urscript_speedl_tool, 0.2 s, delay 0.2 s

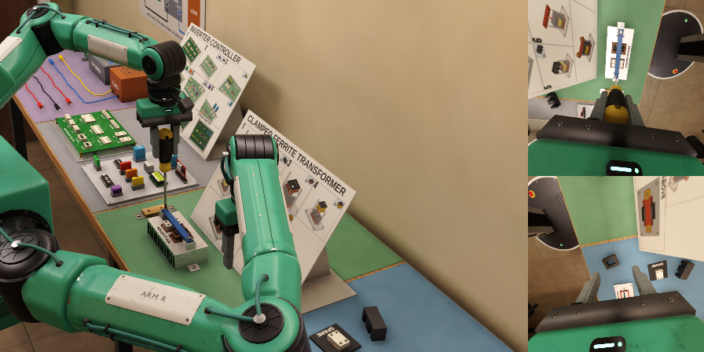R 8 741 1021, -1 100 1, 87 1 50, 60. L -178 703 1347, 0 100 0, -90 0 -43, 31. Camera 922, 3 49 87, 100 -6 0

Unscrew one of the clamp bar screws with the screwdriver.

speedl(in_tool([0.000, 0.000, 0.000, 0.00, 0.00, 0.00]), a=5) # right
rq_move(115) # right
speedl(in_tool([-0.002, 0.002, 0.000, 0.03, 0.01, -2.20]), a=5) # left
rq_move(255) # left
